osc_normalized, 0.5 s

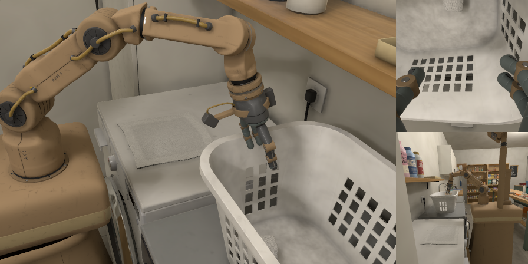R 456 -239 268, 28 -17 -95, 17 98 -13, 70, tips 0 -43 122, 10 41 123, -10 41 123. Camera 101 -717 679, 35 77 -54, 92 -40 3

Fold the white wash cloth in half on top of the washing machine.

[-0.037, 0.115, 0.043, 0.012, 0.069, 0.097, -0.04, 0.000, 0.057, -0.004, 0.000, -0.056, 0.000, 0.000, -0.063, -0.002]
